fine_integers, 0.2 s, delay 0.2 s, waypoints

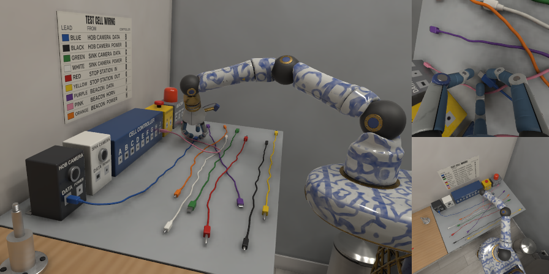R 654 -246 28, 2 -52 -85, -5 85 -52, 26, tips 0 -22 146, 18 11 146, -18 10 146. Base. Camera 317 962 433, 23 -92 -32, -96 -26 7
65408,-24610,2753,-772,30164,-8502,2640,0,-2165,14620,1817,1081,14586,-1818,1009,14607,0,0,0

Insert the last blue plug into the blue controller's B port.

65466,-24738,1919,-743,30170,-8433,4580,0,-3119,14634,2688,1525,14612,-2694,1550,14633,0,-27,-1
